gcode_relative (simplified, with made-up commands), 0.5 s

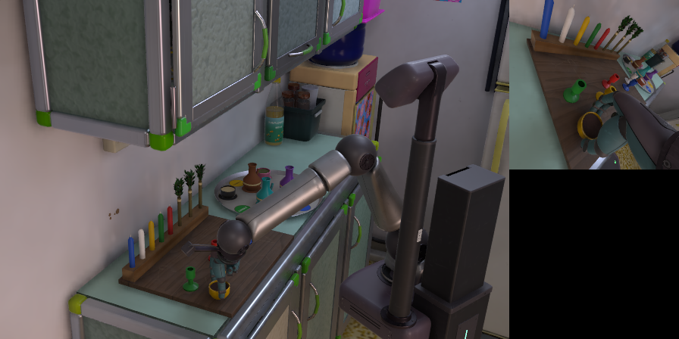R 254 479 40, -1 0 -100, 91 -42 -1, 51, tips 15 12 125, 24 78 125, 7 78 126, -10 40 66, -22 39 60. Base. Camera -867 1236 976, 72 -55 -41, -60 -80 3

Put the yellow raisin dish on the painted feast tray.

G91 G1 X0.0 Y0.0 Z0.0 A0.0 B0.0 C0.0 S33.1
M100 (thumb) 1.1 16.0 -1.9
M100 (index) 0.5 -8.6 -1.0
M100 (middle) -1.0 -4.3 -2.2
M100 (ring) 0.1 0.0 -4.4
M100 (little) 0.8 0.0 -3.0
